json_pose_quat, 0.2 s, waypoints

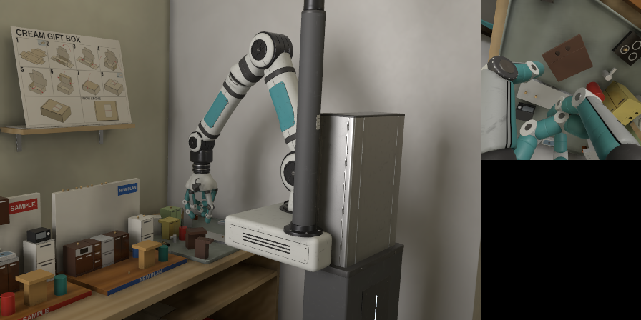R 500 -28 110, 0 -3 -100, 95 -32 1, 61, tips 0 -47 147, -14 4 121, 20 28 147, -21 27 147, 20 7 92. Base. Camera -687 1110 534, 66 -74 -14, -74 -67 3
{"arm": {"position": [0.500, -0.028, 0.110], "rotation": [0.012, 0.811, 0.585, -0.010], "gripper": 0.061, "thumb": [0.000, -0.047, 0.147], "index": [-0.014, 0.004, 0.121], "middle": [0.020, 0.028, 0.147], "ring": [-0.021, 0.027, 0.147], "little": [0.020, 0.007, 0.092]}, "base": [0.000, 0.000, 0.000]}

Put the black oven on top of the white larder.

{"arm": {"position": [0.505, -0.073, 0.110], "rotation": [0.007, 0.746, 0.666, -0.008], "thumb": [0.000, -0.048, 0.146], "index": [-0.016, 0.005, 0.118], "middle": [0.019, 0.028, 0.147], "ring": [-0.020, 0.027, 0.147], "little": [0.020, 0.007, 0.094]}}
